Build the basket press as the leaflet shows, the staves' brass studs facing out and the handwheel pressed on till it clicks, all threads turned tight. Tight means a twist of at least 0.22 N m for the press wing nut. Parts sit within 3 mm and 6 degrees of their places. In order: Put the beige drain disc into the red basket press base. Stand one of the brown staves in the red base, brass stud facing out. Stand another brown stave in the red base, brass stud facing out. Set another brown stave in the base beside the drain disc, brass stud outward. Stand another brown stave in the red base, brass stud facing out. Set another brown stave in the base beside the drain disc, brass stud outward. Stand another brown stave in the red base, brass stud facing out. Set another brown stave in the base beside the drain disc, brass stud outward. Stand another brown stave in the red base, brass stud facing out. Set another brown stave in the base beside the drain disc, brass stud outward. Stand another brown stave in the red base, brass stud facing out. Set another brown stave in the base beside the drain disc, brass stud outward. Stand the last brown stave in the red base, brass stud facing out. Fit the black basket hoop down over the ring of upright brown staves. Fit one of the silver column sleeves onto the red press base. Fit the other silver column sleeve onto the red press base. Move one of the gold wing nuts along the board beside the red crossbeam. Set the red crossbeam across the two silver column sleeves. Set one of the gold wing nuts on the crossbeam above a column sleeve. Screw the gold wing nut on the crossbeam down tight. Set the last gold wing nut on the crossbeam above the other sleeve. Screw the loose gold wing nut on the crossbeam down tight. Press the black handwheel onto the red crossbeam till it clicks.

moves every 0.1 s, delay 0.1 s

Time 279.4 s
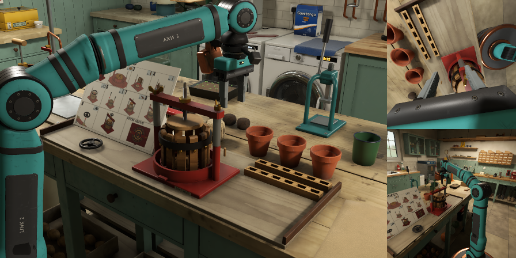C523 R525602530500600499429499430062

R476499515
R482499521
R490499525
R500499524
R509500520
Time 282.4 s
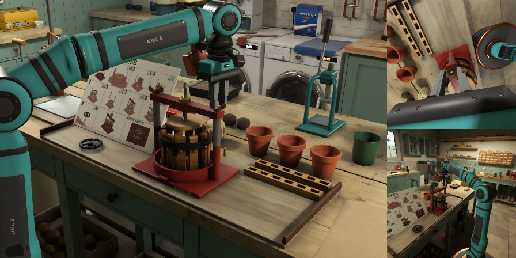C523 R515603528500600498429499430026

R498498499500553499500
R499498500500561499500
R499499500500563499500
R499499500500564498500
R499499500500563498500
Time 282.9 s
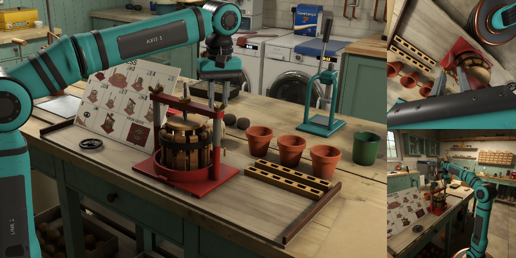C523 R515603528500600498401499487026

R499499500500561498500
R499499500500551499500
R499499500500539499500
R500499500500529499500
R500499500500524499500
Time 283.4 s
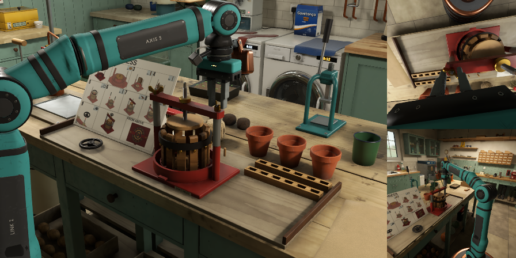C523 R515603528500600498420501560027

R500499500500522499500
R500499500500521499500
R500499500500518499500
R500499500500514499500
R500499500500510499500
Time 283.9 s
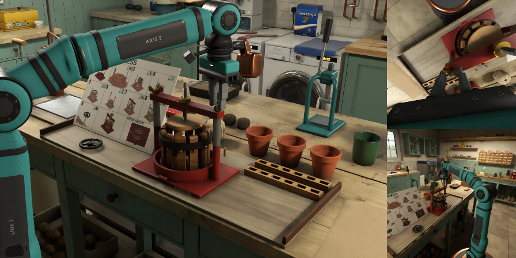C523 R515603528500600498441501581027

R499499500500497500500
hold
hold
R499499499
hold
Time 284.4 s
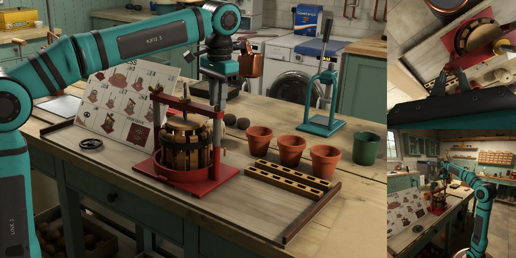C523 R515603528500600498442501582026

R499494499
R499483499
R495470502500501500500
R487457506500503500500
R473455515500505500500
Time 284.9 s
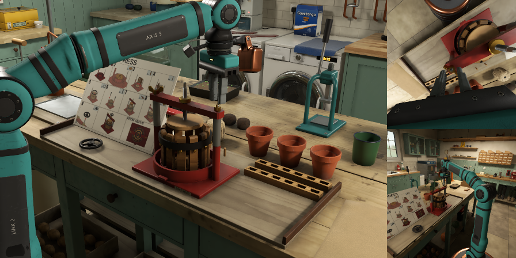C523 R515598528500600498443501582026

R455460525500507500500
R439470534500509500500
R429482540501511500500
R425494542501512500540
R424504543501513500540
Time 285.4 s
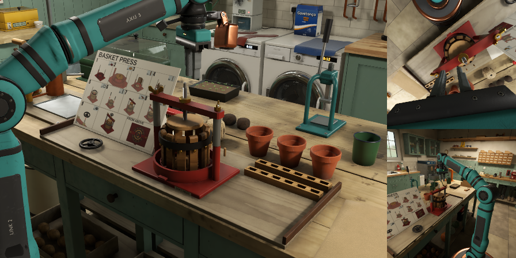C523 R492585541500600498454501589039

R425511542501514500540
R425517542501515500538
R426522542501515500500
R427526541501515501500
R428530541501516501500
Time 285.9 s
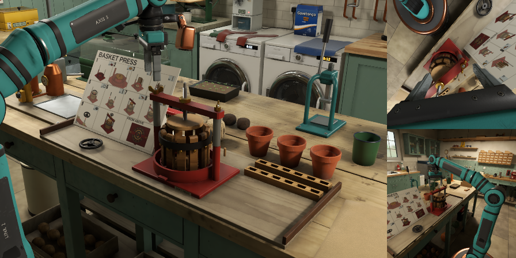C523 R466590556501600499470501595098

R430534540501516501500
R431538539501516500500
R433542537501516500500
R435547536501515500500
R438551535501515501500
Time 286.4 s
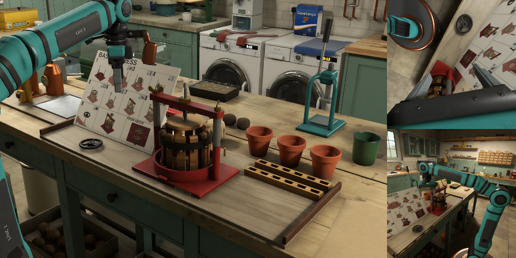C523 R439604572501600499491501600098

R442557533501514501500
R446562530501514501500
R451568526501513500500
R458573522501512500500
R467574518501510500500
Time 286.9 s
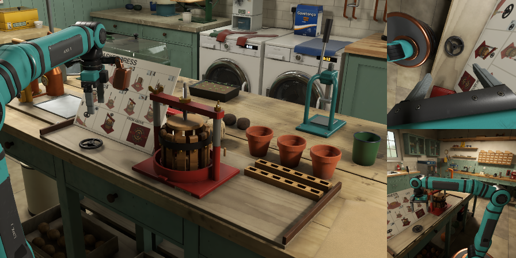C523 R416631585501600500512500599098

R478570512500508501500
R487559507500506501500
R493544502
R497528500501502500500
R499515499501501500500
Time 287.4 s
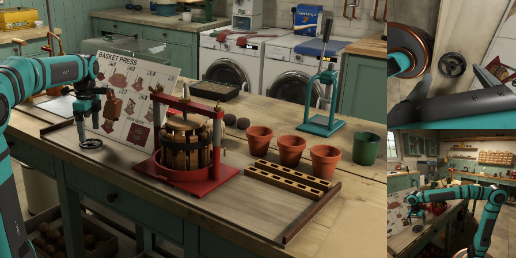C523 R410652589500600499520500598098

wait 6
R500498498
hold
hold
R501504499
R502509499500501500500
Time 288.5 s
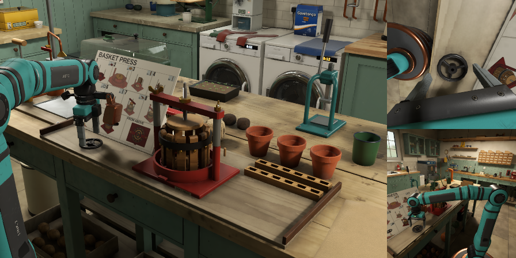C523 R410655589500600500520500598098

R502514499
R502515499
R501513499
R500510499500500500460
R499505499500500500460
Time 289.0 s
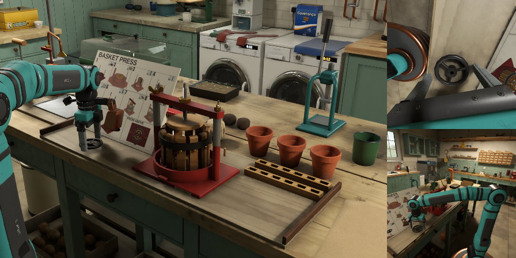C523 R411660589500600500521500598096

R499502499500500500460
R499501499500500500490
R499499499500500500490
R499489499500500500490
R499475499
R499452499
R500433498
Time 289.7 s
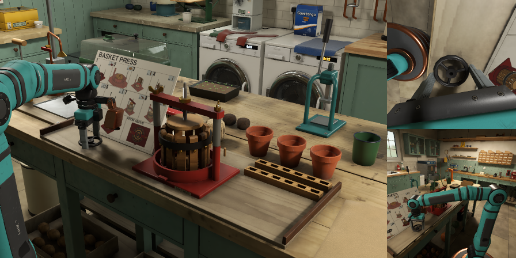C523 R411655589500600500521500598081

R503419497
R508413494
R521414488
R534419480
R548427472
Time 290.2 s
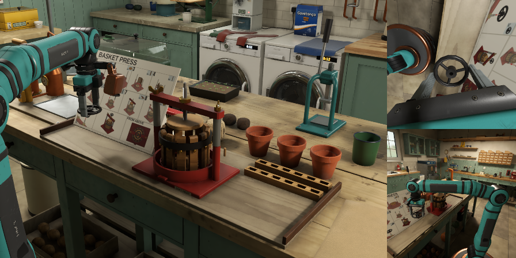C523 R414626587500600500521500598081

R557435467
R564443464
R568448462
R571453460500499499500
R573456459
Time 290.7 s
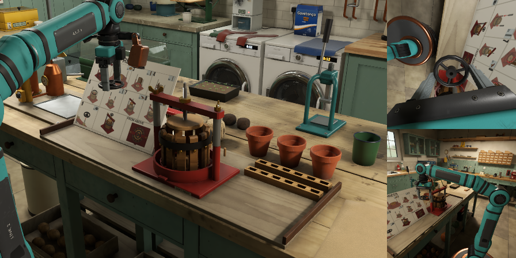C523 R441600573499600500521500598081

R574460458
R576462458
R577465457
R577468457
R574472459
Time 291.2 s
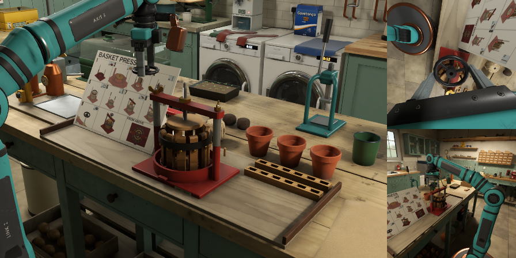C523 R470586557500600501520499598081

R568476462
R555483469
R541492477
R524507486
R511520493
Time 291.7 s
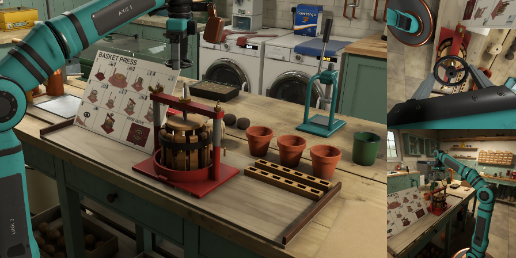C523 R490579546500600500520500598081

R504526497
R500525499
R500516499
R499508499
hold
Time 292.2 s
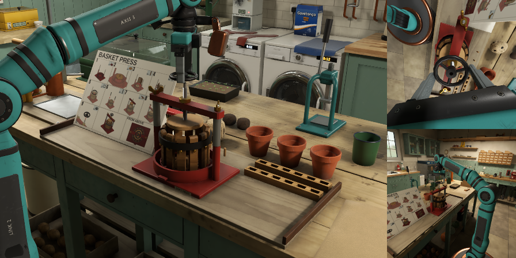C523 R492588545500600500520500598081

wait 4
R499499500
hold
hold
R500498500
R501498501
R502499502500500501500
R501502501
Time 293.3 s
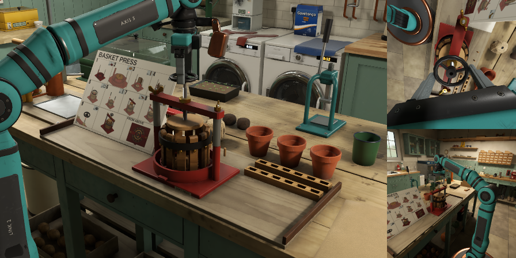C523 R492589546500600500520500598081

R500504500
R499505499
R499505499
R499506500
R499506500
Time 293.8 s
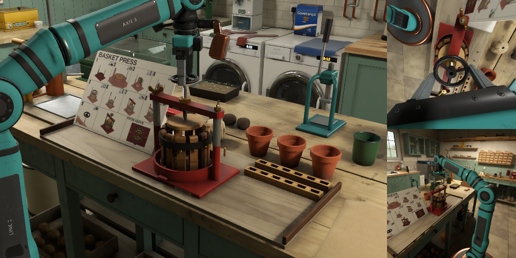C523 R493590546500600500520500598081

R499506500
R499505500
R499506500
R499506500
R499508500
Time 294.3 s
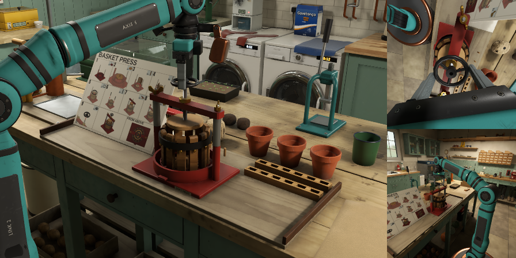C523 R493593546500600500520500598081

R499510500
R499512500
R499512501
hold
R499512501
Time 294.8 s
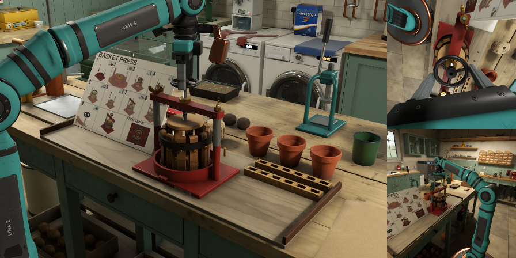C523 R493593546500600500520500598081

hold
hold
hold
R499504500
R499499500
R499498500
hold
hold
hold
R499497500
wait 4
R499498499500500500500
hold
hold
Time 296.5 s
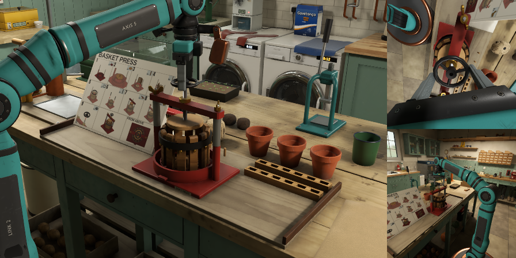C523 R493593546500600500520500598081

hold
R499499500500500500513
hold
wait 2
R499496499
R499487499500501500500
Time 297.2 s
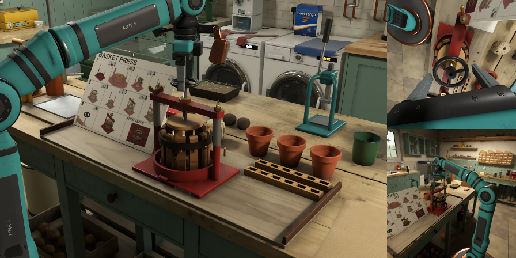C523 R493593546500600500520500598094

R499476500501501499500
R499464500502501497500
R498457499504500495500
R496454497507500491500
R493456494509500488500
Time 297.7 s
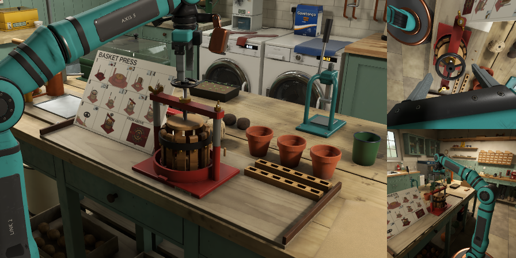C523 R493584546502600502521498598094

R489461491511500486500
R484467487511500486500
R480476484510500487500
R478484483509500489500
R480490484507500491500
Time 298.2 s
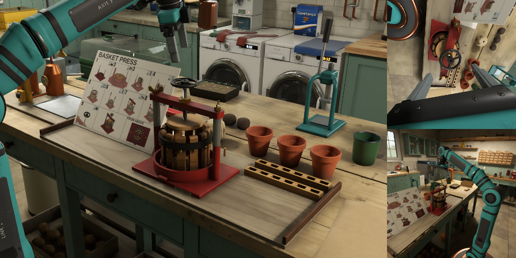C523 R489570543519597515519482596094

R484495488505500494500
R491497492
R495499496
hold
hold
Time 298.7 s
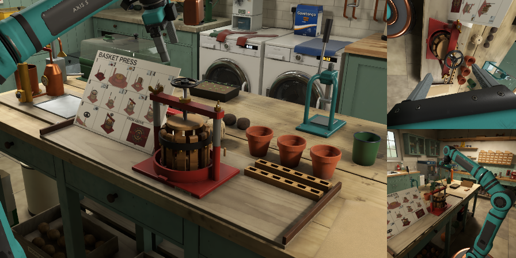C523 R483568538526594521517474595094

hold
hold
hold
hold
hold
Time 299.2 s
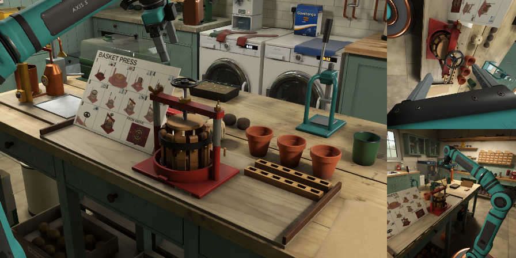C523 R483568538527594521517474595094

hold
hold
hold
hold
hold
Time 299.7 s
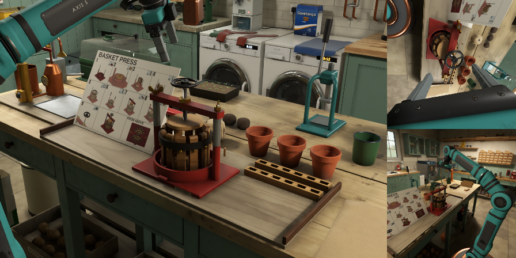C523 R483568538527594521517474595094

done
